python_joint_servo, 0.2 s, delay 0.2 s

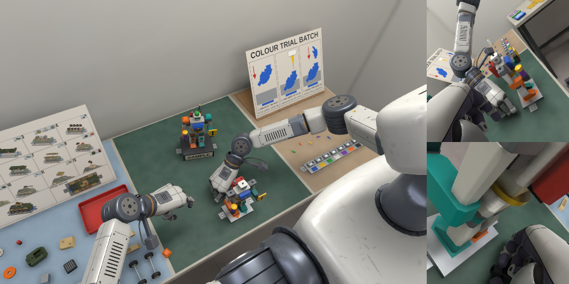R joints 61 20 -103 76 107 -44 -73, 434 13 -6, -1 -1 -100, -38 92 0, 6, tips 18 31 105, 18 61 106, 6 43 73, -10 40 65, -22 39 59. L joints 7 61 -25 115 102 -59 -65, 383 203 153, 2 -26 -97, -9 96 -26, 25, tips 14 -19 124, 15 -75 125, 6 -43 74, -10 -40 66, -21 -39 59. Torso joints 804. Base. Camera 40 340 960, 51 -34 -79, -50 -87 5
right.servo_j([1.068, 0.349, -1.800, 1.325, 1.866, -0.766, -1.266])
right.gripper.move(0.006)
right.move_thumb(0.018, 0.031, 0.105)
right.move_index(0.018, 0.061, 0.106)
right.move_middle(0.006, 0.043, 0.073)
right.move_ring(-0.010, 0.040, 0.065)
right.move_little(-0.022, 0.039, 0.059)
left.servo_j([0.117, 1.059, -0.429, 2.004, 1.782, -1.035, -1.129])
left.gripper.move(0.025)
left.move_thumb(0.014, -0.019, 0.124)
left.move_index(0.015, -0.075, 0.125)
left.move_middle(0.006, -0.043, 0.074)
left.move_ring(-0.010, -0.040, 0.066)
left.move_little(-0.021, -0.039, 0.059)
torso.move(0.804)
base.move(0.000, 0.000, 0.000)

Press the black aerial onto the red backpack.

right.servo_j([1.068, 0.348, -1.800, 1.323, 1.866, -0.766, -1.266])
right.gripper.move(0.001)
right.move_thumb(0.018, 0.035, 0.106)
right.move_index(0.019, 0.058, 0.108)
right.move_middle(0.006, 0.043, 0.075)
right.move_ring(-0.010, 0.040, 0.066)
right.move_little(-0.022, 0.039, 0.060)
left.servo_j([0.118, 1.058, -0.430, 2.002, 1.783, -1.037, -1.129])
left.move_thumb(0.015, -0.019, 0.124)
left.move_middle(0.006, -0.044, 0.074)
left.move_ring(-0.010, -0.041, 0.066)
